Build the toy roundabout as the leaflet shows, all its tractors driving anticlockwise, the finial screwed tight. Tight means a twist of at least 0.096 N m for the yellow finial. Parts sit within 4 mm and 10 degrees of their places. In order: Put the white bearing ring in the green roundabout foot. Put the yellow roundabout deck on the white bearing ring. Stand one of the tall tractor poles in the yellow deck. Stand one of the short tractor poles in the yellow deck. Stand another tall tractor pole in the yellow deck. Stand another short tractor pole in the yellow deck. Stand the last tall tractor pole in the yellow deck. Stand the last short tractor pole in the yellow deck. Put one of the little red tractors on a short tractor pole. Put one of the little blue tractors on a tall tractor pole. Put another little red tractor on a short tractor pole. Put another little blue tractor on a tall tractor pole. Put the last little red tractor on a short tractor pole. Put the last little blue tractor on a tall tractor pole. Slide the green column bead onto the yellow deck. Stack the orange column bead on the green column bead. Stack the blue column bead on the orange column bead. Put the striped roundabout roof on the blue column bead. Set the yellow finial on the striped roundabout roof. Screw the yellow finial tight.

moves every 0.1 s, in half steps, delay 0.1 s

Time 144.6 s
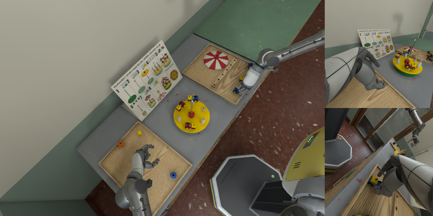C563 R591744395476596510445495416019t515526634i516575636m507547581r489543571e687648404 L463710295553575539540517410032t513482634i517416635m507453580r489456571e491661179

R502504499500498500500i500494500
Rt501504500i501494500
Rt501504500i501494500
Rt501504500i501494500
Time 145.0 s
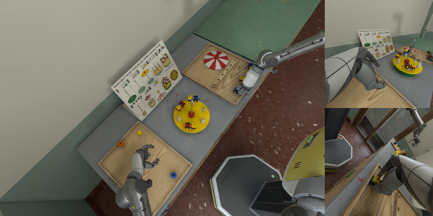C563 R591744395476597510446495416011t515530634i517567636m507547581r489543571e687649404 L463710295553575539540518410032t513482634i517416635m507453580r489456571e491661179

Rt500504500i500494500
R502500499t500503499i500495498m499500499
Rt500509498i501491497m500500497r500500497
Rt501514496i502486495m500500496
